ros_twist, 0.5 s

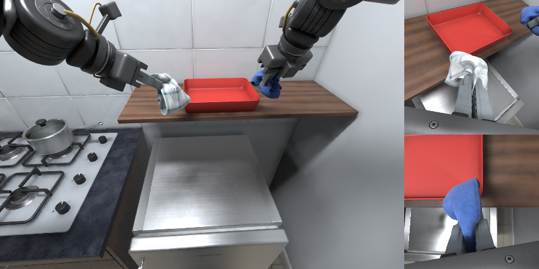R 616 -231 1295, 46 9 -88, 20 -98 0, 11. L 551 79 1334, 55 -56 -62, -71 -70 0, 3. Base. Head -4 39. Camera 136 -6 1504, 78 -5 -63, -7 -100 0

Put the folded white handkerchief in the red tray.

right_twist: {linear: {x: 0.029, y: 0.002, z: 0.000}, angular: {x: 0.01, y: -0.01, z: -0.05}}
right_gripper: {position: 0.006}
left_twist: {linear: {x: 0.084, y: -0.050, z: 0.003}, angular: {x: 0.02, y: 0.02, z: 0.00}}
left_gripper: {position: 0.000}
cmd_vel: {linear: {x: 0.000, y: 0.000}, angular: {z: 0.000}}
head: {pan: 0.00, tilt: 0.00}
